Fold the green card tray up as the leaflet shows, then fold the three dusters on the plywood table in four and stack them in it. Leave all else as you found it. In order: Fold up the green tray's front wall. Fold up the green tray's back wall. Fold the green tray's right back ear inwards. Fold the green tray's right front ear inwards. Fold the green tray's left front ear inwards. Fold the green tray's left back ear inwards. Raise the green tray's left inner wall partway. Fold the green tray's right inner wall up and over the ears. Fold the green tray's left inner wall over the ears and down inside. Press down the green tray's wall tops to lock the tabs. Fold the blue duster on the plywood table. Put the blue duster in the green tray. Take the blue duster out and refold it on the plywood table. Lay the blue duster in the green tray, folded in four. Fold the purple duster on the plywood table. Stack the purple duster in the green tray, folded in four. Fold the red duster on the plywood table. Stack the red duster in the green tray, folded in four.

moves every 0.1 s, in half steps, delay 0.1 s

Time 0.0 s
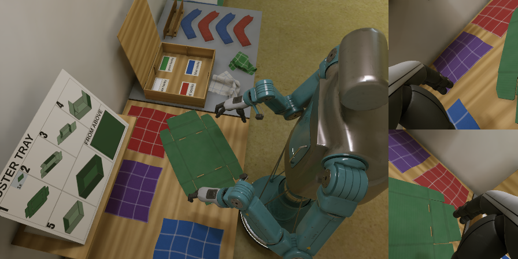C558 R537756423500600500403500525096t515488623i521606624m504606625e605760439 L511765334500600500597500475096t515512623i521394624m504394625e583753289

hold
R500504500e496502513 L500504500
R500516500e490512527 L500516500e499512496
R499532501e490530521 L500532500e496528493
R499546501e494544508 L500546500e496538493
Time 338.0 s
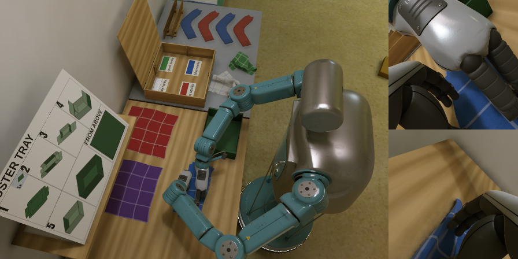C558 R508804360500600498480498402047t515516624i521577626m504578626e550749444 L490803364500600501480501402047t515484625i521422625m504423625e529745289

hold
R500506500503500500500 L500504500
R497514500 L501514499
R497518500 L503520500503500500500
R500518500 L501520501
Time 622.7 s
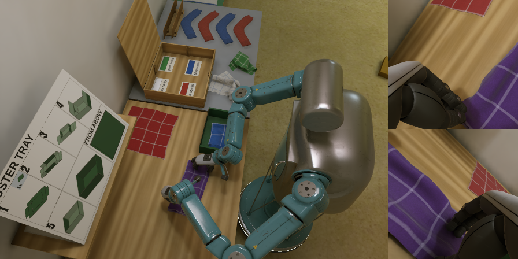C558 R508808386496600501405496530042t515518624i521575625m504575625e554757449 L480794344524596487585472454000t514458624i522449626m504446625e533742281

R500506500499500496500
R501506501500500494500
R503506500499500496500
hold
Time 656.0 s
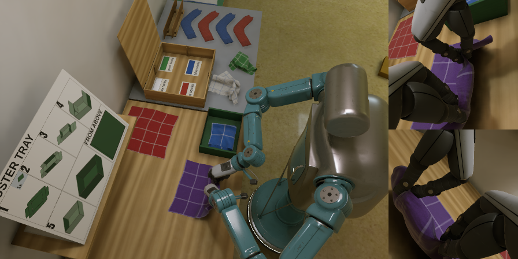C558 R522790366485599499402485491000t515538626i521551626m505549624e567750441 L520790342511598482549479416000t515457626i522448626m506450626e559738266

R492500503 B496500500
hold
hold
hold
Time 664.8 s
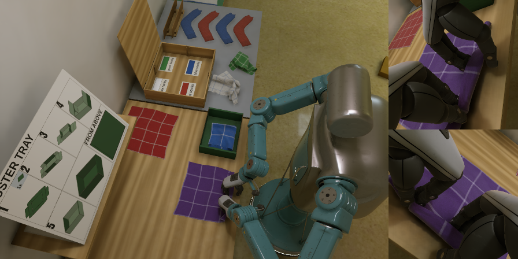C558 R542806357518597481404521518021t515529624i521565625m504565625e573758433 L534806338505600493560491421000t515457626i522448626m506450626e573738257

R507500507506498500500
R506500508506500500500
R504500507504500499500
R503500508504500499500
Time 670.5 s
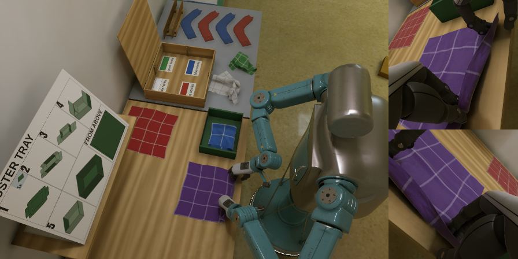C558 R549808375504600499402504520017t515531624i521563626m504563626e574758444 L534806338505600493560491421000t515457626i522448626m506450626e573738257

Rt500504500i500494500m500494500
Ri500494500m500494500
Rt500504501i500494500m500494500
Rt500504500i500494499m500494499
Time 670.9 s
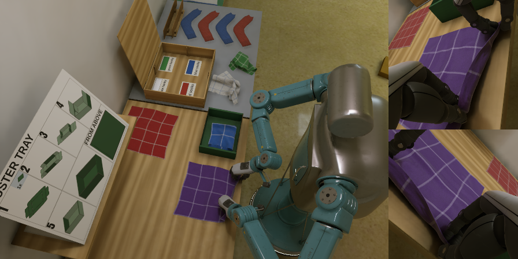C558 R549808375504600499402504520005t515536624i521556626m504555626e574758444 L534806338505600493560491421000t515457626i522448626m506450626e573738257

Rt500505500i500494499m500494500
Rt500506500i500494499m500495500
Rt500507500
Rt500506499i500497499m500498499
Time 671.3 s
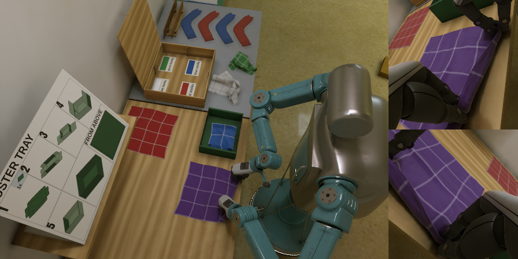C558 R549808375504600499402504520000t515538625i521552626m504550626e574758444 L534806338505600493560491421000t515457626i522448626m506450626e573738257

Rt501516494i499490496m500494496
Rt502527489i498483493m501490495
Rt503534484i497479490m501488493
Rm501489494
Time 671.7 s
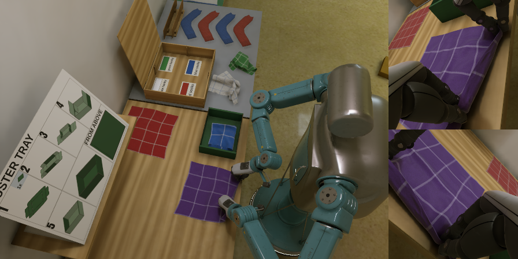C558 R549807375504600499402504520000t515539626i522549625m504548626e574758444 L534806338505600493560491421000t515457626i522448626m506450626e573738257

hold
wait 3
Lt503471487i497519491m499508495
Lt501492496i499503498m498495499
Lt500515499i499485500m499483500
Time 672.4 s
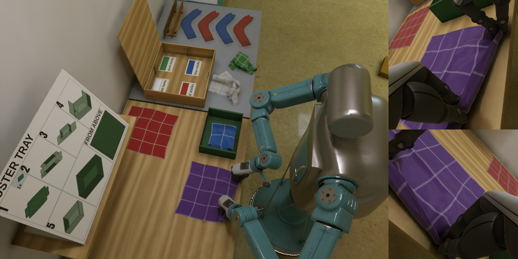C558 R549807375504600499402504520000t515540625i521549625m506547626e574758444 L534806338505600493560491421000t515457626i522448626m505450626e573738257

Lt500520499i500478500m500480500
Lt501523499i499477499m500484499
Lt500516499i499487499m500488499
Lt499508500m500493500
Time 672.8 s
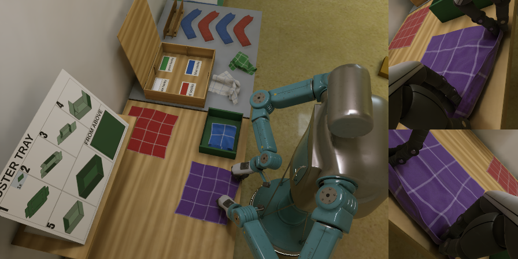C558 R549808375504600499402504520000t515540625i521549625m506547626e574758444 L534806338505600493561491421029t516474625i522429626m504431625e573738257

Li500500501m500496501
Li500501500
hold
Lt500499500
L500500503
hold
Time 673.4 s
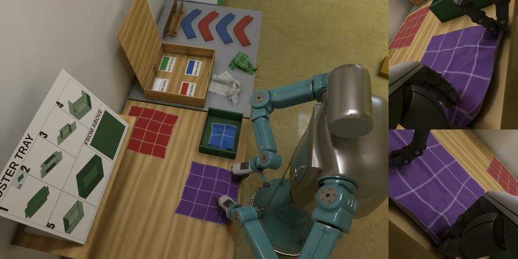C558 R549808375504600499402504520000t515540625i521549625m506547626e574758444 L534806338505600493561491421042t515482625i521425625m504425626e573738257

hold
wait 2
L500500503499496499500
L500500506497488497500
L501500507497482497500
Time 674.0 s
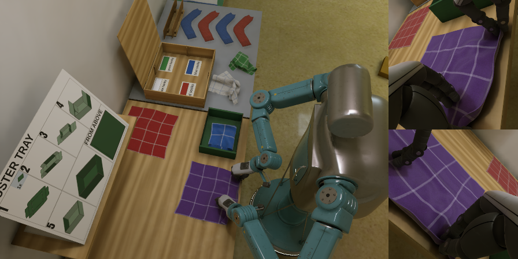C558 R549807375504600499402504520000t515540625i521549625m506547626e574758444 L534806338506600493561491422041t515481625i521425625m504425626e573739257

L501500507497480497500
L501500507496482496500
L500500506496482496500
L499500507496482496500
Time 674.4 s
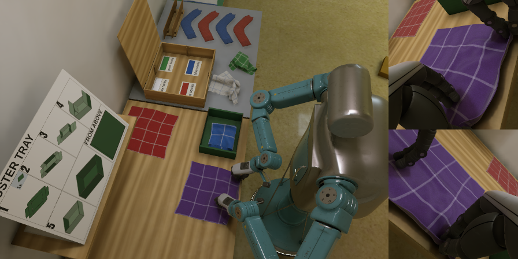C558 R549807375504600499402504520000t515540625i521549625m506547626e574758444 L534806340509599491571487431041t515481625i521425625m504425626e571742259

L500500508497480494500
L501498507496480496500
L500498506496482496500
L500500506496482496500
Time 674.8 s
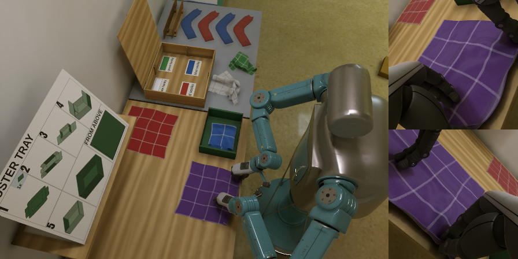C558 R549808375504600499402504520000t515540625i521549625m506547626e574758444 L534806341514599490580483442041t515481625i521425625m504425626e569745262

L500500508496482496500
L500500506497486497500
L500500503
L500500500500498500500
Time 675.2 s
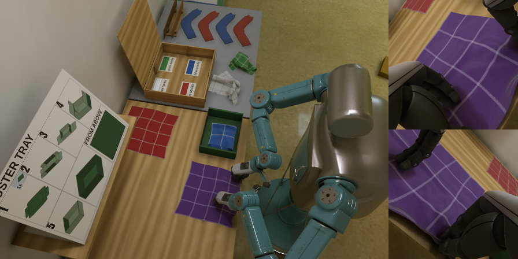C558 R549808375504600499402504520000t515540625i521549625m506547626e574758444 L534806342518598490586479453041t515481625i521425625m504425626e566747265

hold
hold
hold
L511500497t500499500m500501500
L521500493501498501500t500493499i500503500m500503499
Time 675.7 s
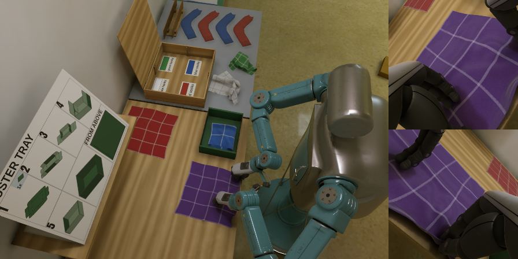C558 R549808375504600499402504520000t515540625i521549625m506547626e574758444 L534805342518598490586479453041t515481625i521425625m504425626e566748265

L525502489t500497500i500501500m500503500
L523502489500496503500t500496500i500502500m500502500
L518502487500496503500t501490498i500506499m500504499
L514502486501498501500t500501500i500501500m500501500
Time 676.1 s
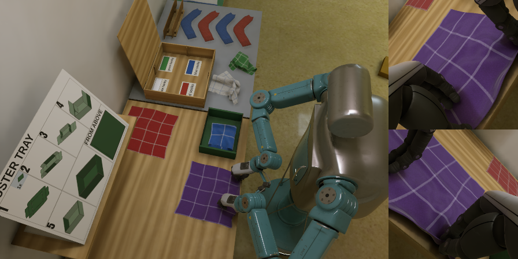C558 R549808375504600499402504520000t515540625i521549625m506547626e574758444 L539806340517598491587481455034t515477624i521427625m504427625e569746262

L510502487503498503500
L506502489
L501502487501496504500
L499502487501496504500
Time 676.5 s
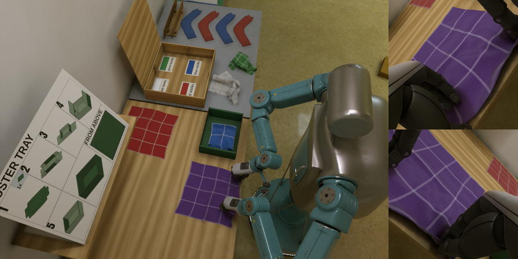C558 R549807375504600499402504520000t515540625i521549625m506547626e574758444 L541806338515599492588483456034t515477624i521428625m504429625e572744260

L499502484501496504500
L497502480501496504500
L496502479503494503500
L496502476503496503500
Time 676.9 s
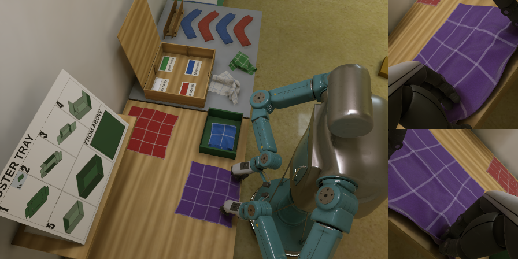C558 R549808375504600499402504520000t515540625i521549625m506547626e574758444 L541807334512599494590487459035t515478624i521428625m504429625e575742257

L496504476501496504500
L496504476501496504500
L497502486
L499500493
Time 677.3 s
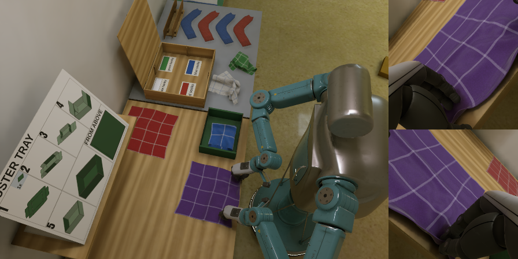C558 R549807375504600499402504520000t515540625i521549625m506547626e574758444 L539807329510599496592489462035t515478624i521428625m504429625e578738254

hold
L500500500
hold
L499500501500500503500t500495500i500504500m500505500
L497502500501500504500
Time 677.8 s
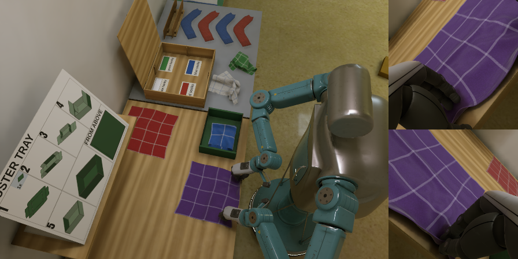C558 R549808375504600499402504520000t515540625i521549625m506547626e574758444 L539807329510599496592490462035t515478624i521428625m504429625e579737254

L496502501503500506500i500504500m500505500
L496502501504498507500t500496500i500504500m500505500
L496502501503500508500t500496500i500504500m500505500
L497502500503500508500t500496500i500504500m500505500
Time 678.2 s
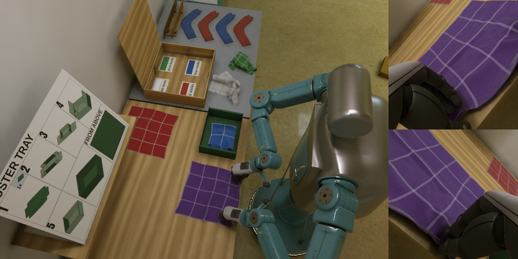C558 R549808375504600499402504520000t515540625i521549625m506547626e574758444 L538808329505600498592495462023t515472624i521434625m504435625e579737253

L497502500t500496500i500504500m500505500
Lt500496500i500504500m500505500
Lt500496500i500504500m500505500
Lt500496500i500504500m500505500
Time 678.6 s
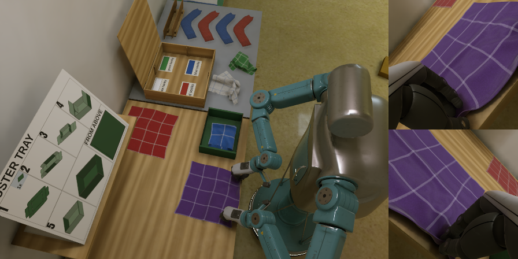C558 R549807375504600499402504520000t515540625i521549625m506547626e574758444 L538808329502600499592498462014t515468624i521438625m504441625e580737253

Lt500496500i500504500m500505500
Lt500496500i500504500m500505500
Lt500496500i500504500m500506500
Lt500496500i500505500m500506500
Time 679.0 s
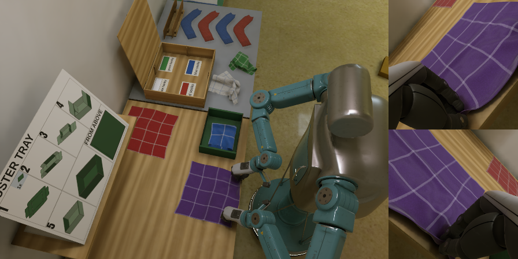C558 R549808375504600499402504520000t515540625i521549625m506547626e574758444 L538808329502600499592498462002t516463624i521443625m504448626e580737253

Lt500495500i500505500m500505500
Lt500495500i500505500
Lt500493499i500506499
R500498500 L500498500t500497499i500507498
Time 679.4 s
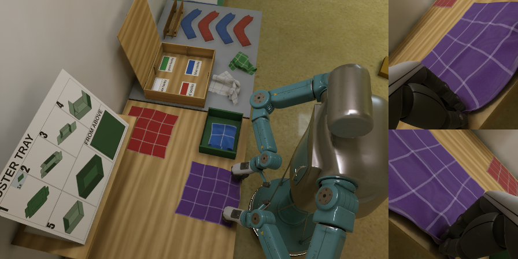C558 R549807375504600499402504520000t515540625i521549625m506547626e574758444 L538808329502600499592498462000t515462626i521446626m504451627e580737253

R496490501 L496490501t501486495i499509496m501506497
R494480503500500497500 L490480501499498499500t502475490i498515493m501509495
R492476503 L487474501t504466485i498520491m501512493
R490478504 L487474504500496497500
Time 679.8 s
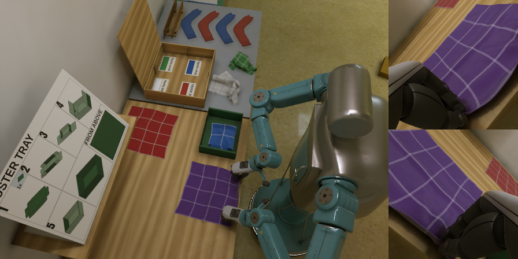C558 R548805375505600499402505520000t515540625i521549625m506547626e574757444 L536805330503600499593497463000t514461625i519448626m504452626e579736253

R489478506500500497500 L487476504500496497500i500521490
R487478504 L486478503
R487478504500500497500 L483478503497498497500
R487478504 L482478504497496497500
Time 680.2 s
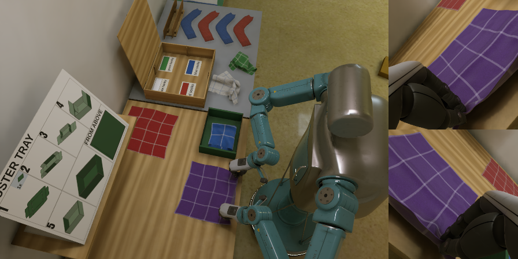C558 R546801376506600499402506520000t515540625i521549625m506547626e572755445 L534801330504600499593496464000t514459625i521449626m505453626e578736254

R484480507500502497500 L482480504500496497500
R483480506 L482480504500496497500t505471486
R483480506499500499500 L480480503
R482482507499500499500 L479480504497498497500
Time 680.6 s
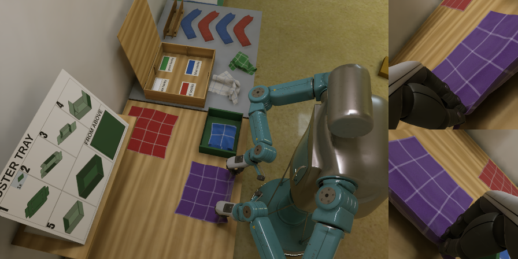C558 R543795377508600499403508521000t515540625i521549625m506547626e571753445 L530796331507600498594493467000t513458625i521450625m505453626e575737255

R480482509500502497500 L477480506497498497500e479502513
R479482507500502497500 L475482506499496496500e480500509
R480484506500500497500 L475484506
R480484506 L476486504499498499500
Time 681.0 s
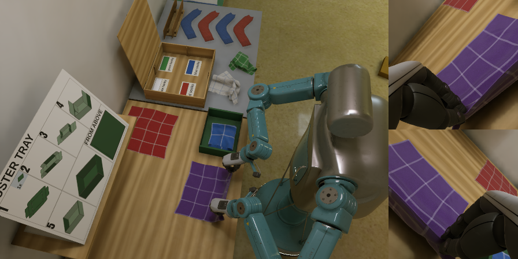C558 R539792378509600498403510522000t515540625i521549625m506547626e570750446 L526792333509600497595491469000t513458625i521450625m505453626e571737257

R487490504 L486490503499498499500
hold
hold
hold
B505500500
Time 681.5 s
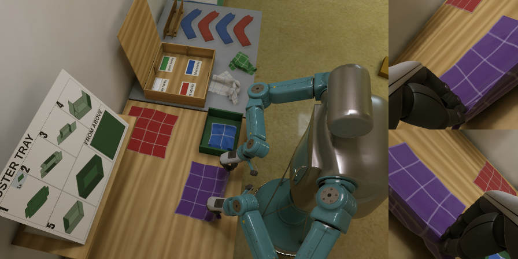C558 R537790379510599498403510521000t515540625i521549625m506547626e570749446 L523790333510599497595489470000t513458625i521450625m505453626e569738259

B517500500
R497502503499500499500 B532500500
B540500500
R496502501 B539500500
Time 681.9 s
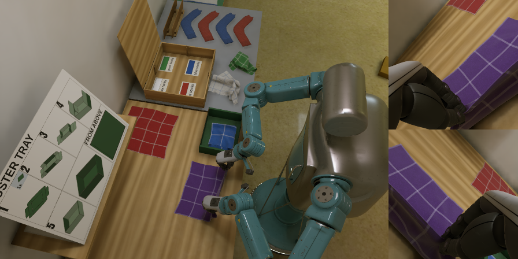C558 R530790381510600498403510521000t515540625i521549625m506547626e563749448 L516790335510599497595490470000t513458625i521450625m505453626e562738261

B528500500
hold
hold
hold
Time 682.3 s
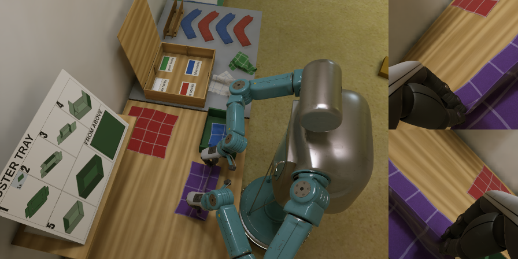C558 R517790384511599498403511521000t515540625i521549625m506547626e551749451 L503790338510599497595489470000t513458625i521450625m505453626e550738264

hold
hold
hold
hold
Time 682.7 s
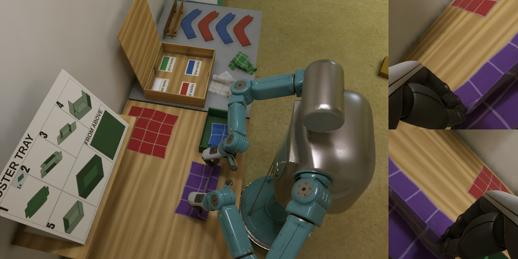C558 R518790384510599498403511521000t515540625i521549625m506547626e552749451 L504790338510599497595489470000t513458625i521450625m505453626e551738264

hold
R497502500 L497502500
R490504504499500496500 L489504503499500496500
R482508507497502492500 L479508504497500492500
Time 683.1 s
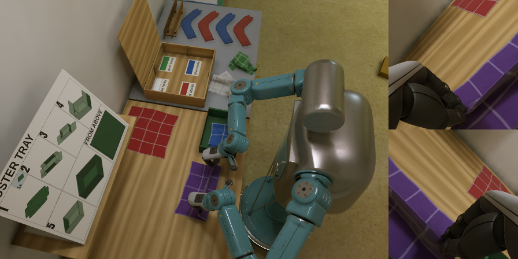C558 R518790384510599498403511521000t515540625i521549625m506547626e551749451 L504790338510599497595490470000t513458625i521450625m505453626e551738264

R475512509499502490500 L473510507497500492500
R476512507499502490500t503532485 L475512506497500492500
R479512507499502490500 L476512504499500490500
R477514509497502489500 L475514506497500489500
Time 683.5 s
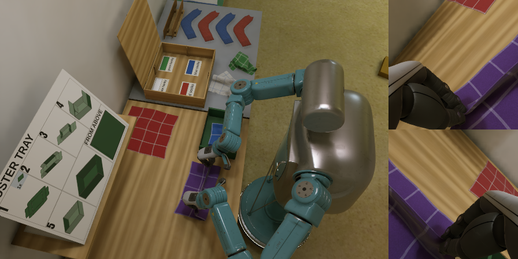C558 R514792385516599496404516522000t515540625i521549625m506547626e551749451 L500792339515599495594484470000t513458625i521450625m505453626e547741268

R476514507497502489500 L473514504496500490500
R477514509499502490500 L475514503497500492500
R479514507497502492500 L477514503497500492500
R480516509497504492500 L476514504497500492500
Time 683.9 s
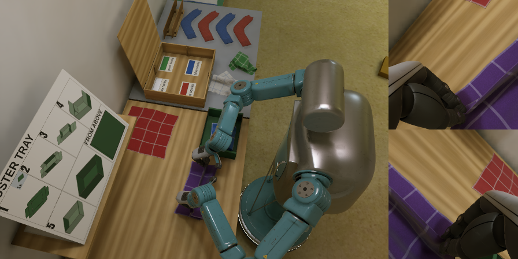C558 R509795386524597494406525523000t515540625i521549625m506547626e551749450 L495795340524597493592475471000t513458624i521450625m505453626e542744273

R480518509497504492500e497494497 L476516504497500492500i498519491
R480518509499502493500e494488497 L477518503497500492500
R479518507499502493500e494488494 L477518503496500493500
R480518509497502492500e496490493 L477518503497500494500
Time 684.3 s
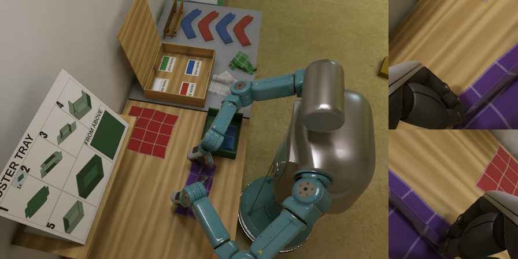C558 R505798388530595492408531525000t515540625i521549625m506547626e551748449 L490798341530595491590468471000t513457624i521450625m505453626e538746278

R480520509497502492500e496490493 L477518503499500493500
R483518509499502493500e496490493 L480518503499500493500
R489512506 L487512499
R496504504500502497500
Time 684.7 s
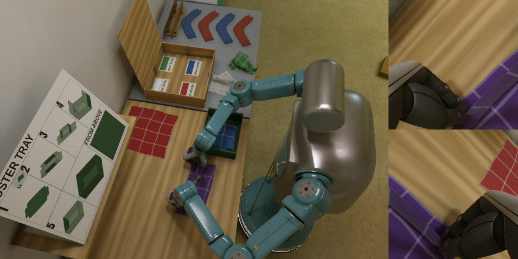C558 R502802388535593490410536526000t515540625i521549625m506547626e550746447 L486801342535593490589464471000t513457624i521450625m505453626e535748283

hold
R501500501500500500500
hold
hold
R496504504 L494504497499500499500
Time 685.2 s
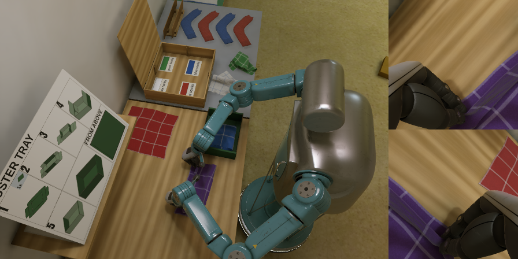C558 R501802389536593489411537526000t515540625i521549625m506547626e550746447 L486802343536593489588463471000t513457624i521450625m505453626e535748283

R489508506500500497500e496490496 L489508500497500497500
R486510506499500496500e494486494 L487508501497500497500
R487508507499500496500e494488494 L486508500499498496500
R487508507500500497500 L486508500
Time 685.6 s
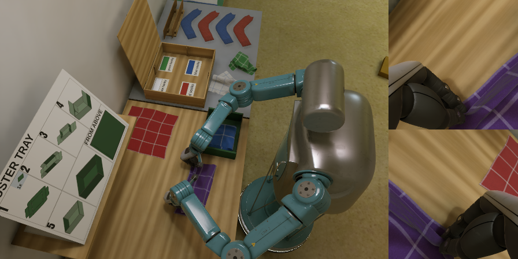C558 R499804389537592489412539526000t515540625i521549625m506547626e549744446 L484804343537592488588461472000t513457624i521450625m505453626e534748285

R487510507500500497500 L486508500499500499500
R487510504499500496500 L487508499497500497500
R489508506 L487506499
R492506506500500497500 L492504500
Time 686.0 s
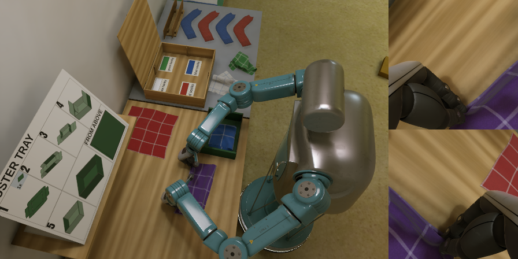C558 R497805390539591488413541526000t515541625i521549625m506547626e549743443 L481805343540591488587458473000t513457624i521450625m505453626e532749288

L496502499500500500500
L499500496
hold
hold
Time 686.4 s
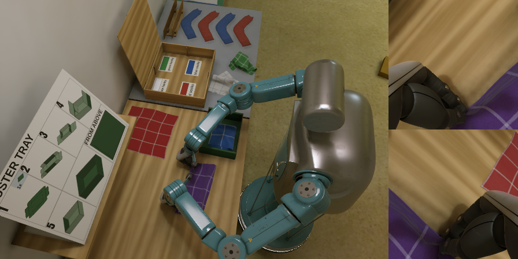C558 R495806390541591488413542525000t515541625i521549625m506548626e549743442 L481806344541590488586457473000t513457624i521450625m505453626e531749289

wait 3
Rt503531485 Lt505472486
Rt502522490i499491496m499496496 Lt504481491i498511494m500504496
R500500503t501502497i500506501m499510499 Lt502502498i499495499m499495497
Rt499485499i499517500m499517500 Lt502514500i500484501m499483500
Rt499481500i499518500m499521501 Lt502520501i501483500m500482500
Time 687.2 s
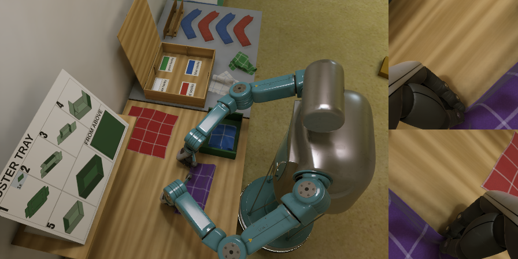C558 R495806390541591488413542526000t516541624i522554626m505553625e549743442 L480806344541591488586457473000t514457623i521445625m504449624e531749289

Rt499481500i499518499m499514500 Lt500520501i501484500m500485500
Rt500492500i500508499 Lt500510500i500493499m500491500
Lt500503500i500499500
Ri500499500
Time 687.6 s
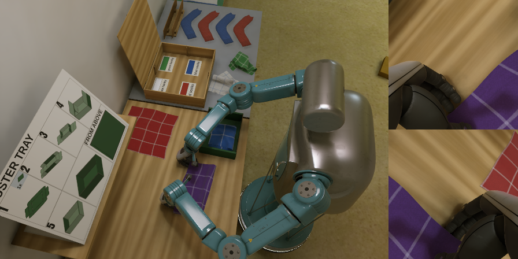C558 R495806390541591488413542526033t515523624i521571625m504570625e549743442 L480806343541591488586458473031t515477624i521429625m504432625e531749289

Rt500501500
Lt500499500
R500498500 L499498501
R499498501 L497498500
R496498501 L496498501
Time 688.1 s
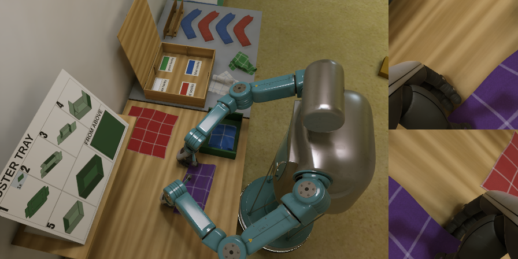C558 R495805390541591488413542526032t515524624i521570625m504570625e549743442 L480805343540591488586458473031t515476624i521430626m504430625e531749289

R493498501 L493498501
R490498501 L492498503
R489500503 L489500503
R486500503 L484500504
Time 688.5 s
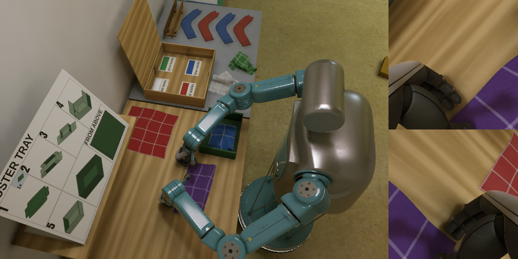C558 R494805391541591488413542526032t515524624i521570625m504570625e549743442 L479805344541591488586458473031t515476624i521430626m504430625e531749290

R483500506 L482500504
R482500504 L482500504
R482500504 L483500506
L489500503
